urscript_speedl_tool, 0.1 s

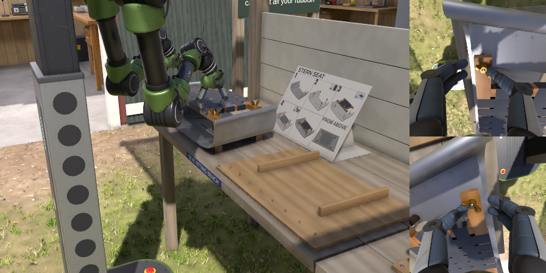R 18 475 1533, -3 100 -1, -95 -3 -30, 34, tips 0 -25 145, 12 26 146, -12 26 147. L -157 473 1904, -3 100 -2, 96 3 29, 34, tips 0 25 145, 12 -26 146, -12 -26 146. Base. Camera 1401, -1 36 93, 100 2 0

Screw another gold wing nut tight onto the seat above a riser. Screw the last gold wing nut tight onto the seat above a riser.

speedl(in_tool([0.022, 0.031, 0.000, 0.00, 0.00, 0.00]), a=5) # right
rq_move(179) # right
set_thumb([0.000, -0.014, 0.008]) # right
set_index([0.000, 0.000, 0.000]) # right
set_middle([0.000, 0.000, 0.000]) # right
speedl(in_tool([-0.019, -0.032, 0.005, 0.00, 0.00, 0.00]), a=5) # left
rq_move(179) # left
set_thumb([0.000, 0.013, 0.004]) # left
set_index([0.000, 0.000, 0.000]) # left
set_middle([0.000, 0.000, 0.000]) # left
set_base([0.004, 0.000, -0.01])
